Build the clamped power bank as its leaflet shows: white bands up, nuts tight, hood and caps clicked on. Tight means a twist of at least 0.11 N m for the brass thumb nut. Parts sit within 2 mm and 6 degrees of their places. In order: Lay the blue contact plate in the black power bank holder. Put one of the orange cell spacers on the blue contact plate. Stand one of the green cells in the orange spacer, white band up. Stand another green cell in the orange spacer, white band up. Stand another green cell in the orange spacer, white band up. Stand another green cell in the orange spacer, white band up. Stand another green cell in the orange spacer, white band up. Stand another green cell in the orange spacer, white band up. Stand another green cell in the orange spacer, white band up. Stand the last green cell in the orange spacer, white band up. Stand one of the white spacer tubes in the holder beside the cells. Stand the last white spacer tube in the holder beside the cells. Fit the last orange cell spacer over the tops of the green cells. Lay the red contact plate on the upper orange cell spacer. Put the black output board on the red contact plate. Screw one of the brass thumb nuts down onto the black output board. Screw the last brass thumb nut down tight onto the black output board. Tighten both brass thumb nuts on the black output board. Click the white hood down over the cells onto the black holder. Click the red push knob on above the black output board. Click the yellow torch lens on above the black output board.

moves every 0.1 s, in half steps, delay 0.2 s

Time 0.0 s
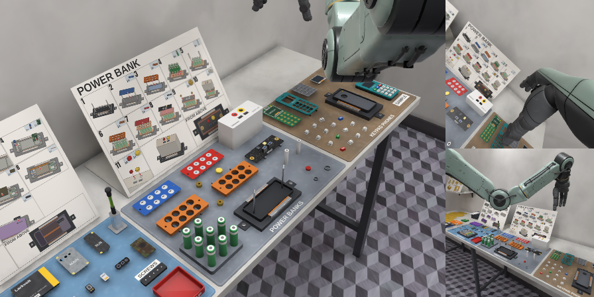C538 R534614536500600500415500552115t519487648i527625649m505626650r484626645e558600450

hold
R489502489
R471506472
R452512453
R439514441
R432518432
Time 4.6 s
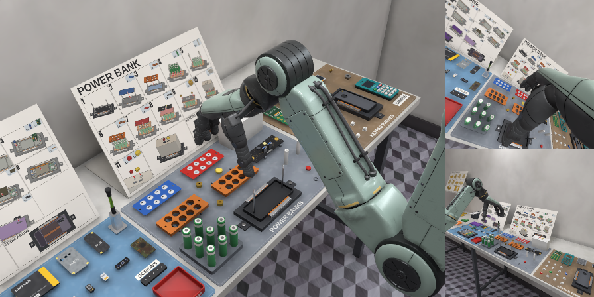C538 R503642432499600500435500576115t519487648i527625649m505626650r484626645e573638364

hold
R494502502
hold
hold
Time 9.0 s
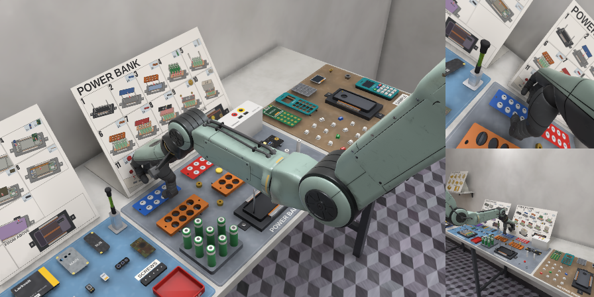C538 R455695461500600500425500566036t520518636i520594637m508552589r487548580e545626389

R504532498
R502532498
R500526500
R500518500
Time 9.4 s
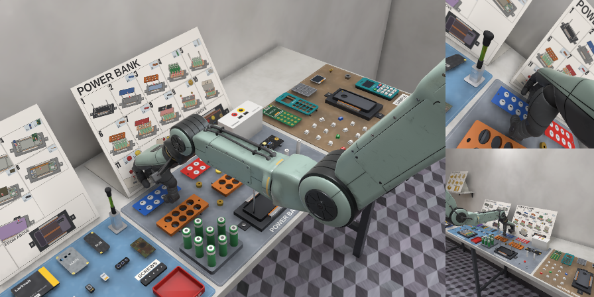C538 R455700461500600500425500566036t520518636i520594637m508552589r487549580e544626389

R500512500
R502510498
hold
hold
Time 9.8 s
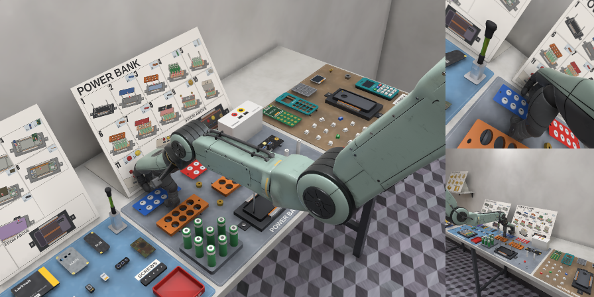C538 R455702461500600500425500566037t520518636i520594637m508552589r487549580e544625390

Rt502505493i501496494
Rt502506493i502495493
Ri502495494
R500500500t501503498i501496498
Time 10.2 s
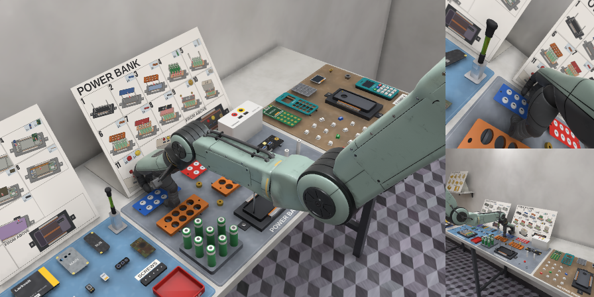C538 R455704461500600500425500566030t521522631i521590632m508552589r487549580e544625389

Ri500495500
Rt500500501i500499500
Rt499501502i500498499m500500499r500500499
Ri500498499m500500497r500500497
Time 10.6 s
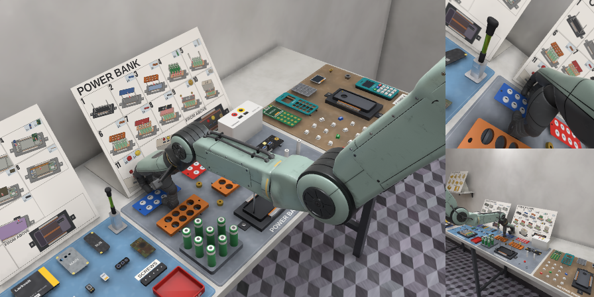C538 R455703461500600500425500566026t522524629i522587630m508552589r487549580e544625389

R500496500t501504498i501495499m500500496r500500496
R500490500
R506480498t501504498m500500498r500501498
R516468499m500500498r500501498
R538464498t500504499
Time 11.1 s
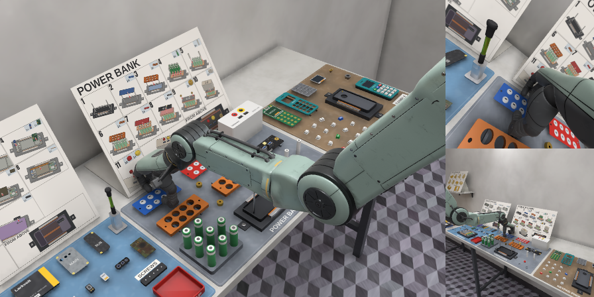C538 R455702461500600500425500566025t522525629i523585630m508552585r487549576e545626389

R566468496
R589470493i500496499
R599468493
R603468492
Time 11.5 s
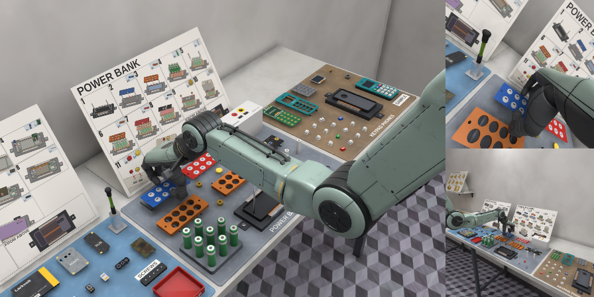C538 R469693460499600500425499566024t522526629i523586630m508552584r487550574e556632382

R601468491
R601468493
R603468494
R603468492
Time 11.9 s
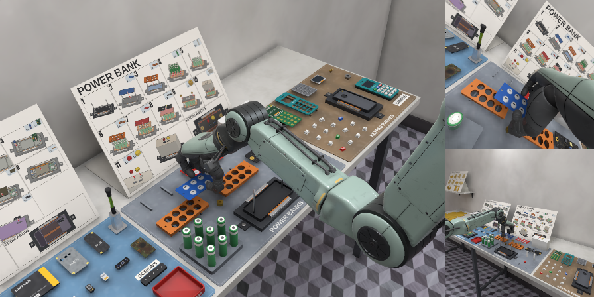C538 R489687458499600500425499566024t522526629i522586630m508552584r487550574e569636373

R603468492
R597470493498498498500
R586474495
R566488498
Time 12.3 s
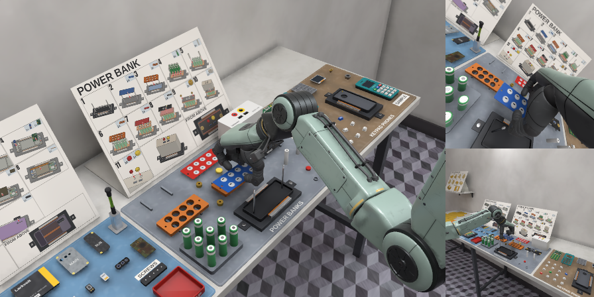C538 R511679456499600500425499566024t522526629i522586630m508552584r487550574e577638364

R538508498
R518516499
hold
hold
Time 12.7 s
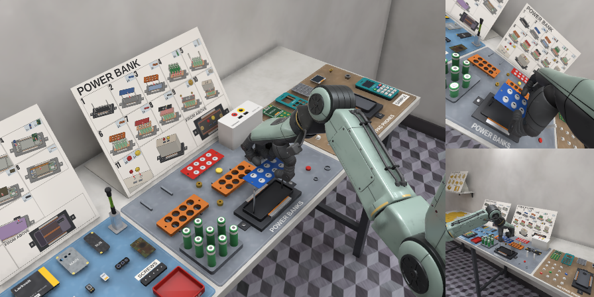C538 R523678456499600500425500566024t522526629i522586630m508552584r487550574e579638360

hold
R500504500502500498500
R498508500504498496500
R498512500504498494500
